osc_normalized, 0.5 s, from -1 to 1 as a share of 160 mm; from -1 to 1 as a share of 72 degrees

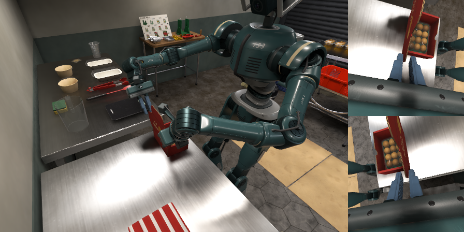R 578 -53 126, -9 57 -81, 100 5 -7, 14. L 572 161 131, -4 -57 -82, -100 -2 6, 14. Base. Camera 781 604 606, -36 -71 -60, -89 45 0

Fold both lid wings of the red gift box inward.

[-0.006, 0.053, -0.076, 0.001, -0.001, 0.003, 1.00, -0.003, -0.058, -0.079, 0.003, -0.001, -0.003, 1.00, 0.000, 0.000, 0.000]
